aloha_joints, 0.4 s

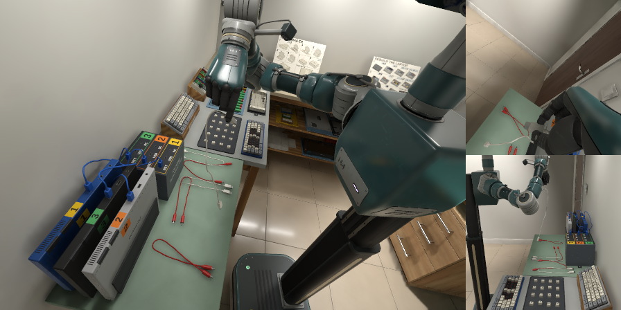R joints 70 48 -33 121 106 -95 -6, 390 -93 448, -1 0 -100, 20 98 0, 2, tips 18 34 124, 17 59 126, 7 45 63, -10 43 56, -22 42 51. Torso joints 793. Base. Camera 440 329 716, -14 -72 -68, -99 4 16
[1.215, 0.836, -0.578, 2.120, 1.847, -1.666, -0.098, 0.02, 0.018, 0.034, 0.124, 0.017, 0.059, 0.126, 0.007, 0.045, 0.063, -0.010, 0.043, 0.056, -0.022, 0.042, 0.051, 0.793, 0.000, 0.000, 0.000]

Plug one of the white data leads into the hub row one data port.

[1.227, 0.838, -0.574, 2.113, 1.857, -1.679, -0.104, 0.00, 0.020, 0.042, 0.122, 0.017, 0.050, 0.123, 0.006, 0.045, 0.062, -0.010, 0.044, 0.056, -0.021, 0.042, 0.052, 0.793, 0.000, 0.000, 0.000]
